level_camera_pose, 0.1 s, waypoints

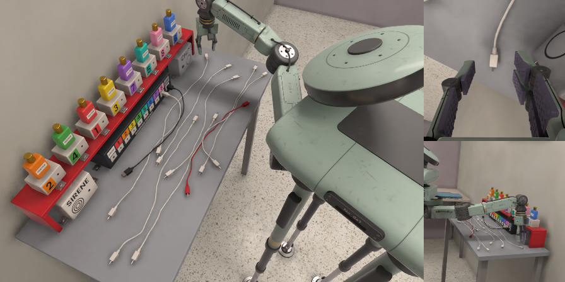R -26 827 1140, -3 99 15, -98 0 -21, 51. Base. Camera 894, 0 80 60, 100 0 0
R494707535497599515402500479051 B500500500

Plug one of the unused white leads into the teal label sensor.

R494714535498599516401500486025 B500501500
